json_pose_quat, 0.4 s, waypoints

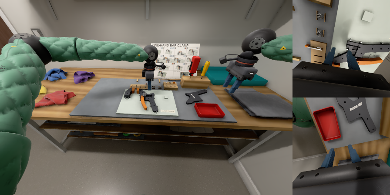R 593 -401 154, 0 0 -100, 100 0 0, 43. L 705 12 76, -1 0 -100, -100 -1 1, 37. Base. Head 3 38. Camera 146 2 434, 78 4 -63, 5 -100 0
{"right": {"position": [0.593, -0.401, 0.154], "rotation": [0.001, -0.707, -0.707, 0.001], "gripper": 0.043}, "left": {"position": [0.705, 0.012, 0.076], "rotation": [0.002, 0.712, -0.702, -0.002], "gripper": 0.037}, "base": [0.000, 0.000, 0.000], "head": [0.055, 0.672]}

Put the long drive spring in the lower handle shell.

{"right": {"position": [0.594, -0.401, 0.154]}, "left": {"position": [0.784, -0.017, 0.072], "rotation": [0.000, 0.712, -0.702, 0.000]}}
